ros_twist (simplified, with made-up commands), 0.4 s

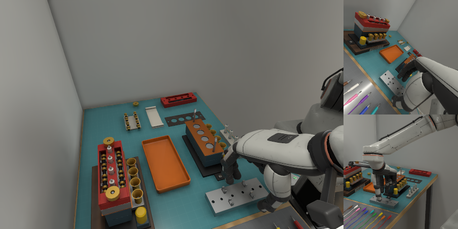R 500 228 69, -3 -3 -100, 40 -92 1, 62, tips 21 25 176, 34 108 178, 9 108 178, -14 57 94, -30 56 84. Base. Camera 713 451 462, -13 -80 -59, -99 15 1

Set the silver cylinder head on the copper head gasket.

twist: {linear: {x: 0.006, y: -0.038, z: -0.031}, angular: {x: 0.03, y: -0.08, z: -0.55}}
gripper: {position: 0.062}
thumb: {thumb_x: 0.000, thumb_y: 0.000, thumb_z: 0.000}
index: {index_x: 0.000, index_y: 0.000, index_z: 0.000}
middle: {middle_x: 0.000, middle_y: 0.000, middle_z: 0.000}
ring: {ring_x: 0.000, ring_y: 0.000, ring_z: 0.000}
little: {little_x: 0.000, little_y: 0.000, little_z: 0.000}
cmd_vel: {linear: {x: 0.000, y: 0.000}, angular: {z: 0.000}}
